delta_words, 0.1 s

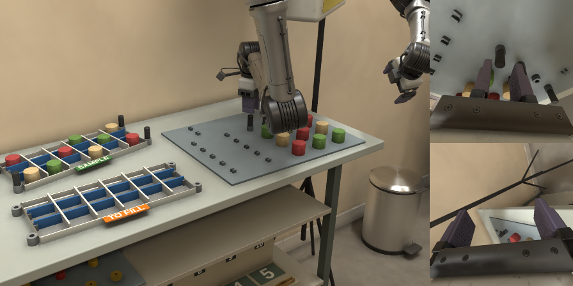R 560 485 1491, -7 69 72, 23 71 -67, 94. L 114 557 1492, 0 100 0, 45 0 89, 30. Base. Camera 644, 0 42 91, 100 0 0

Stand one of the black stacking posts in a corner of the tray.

L left 2 down 14 near 2 close 4 B500500500
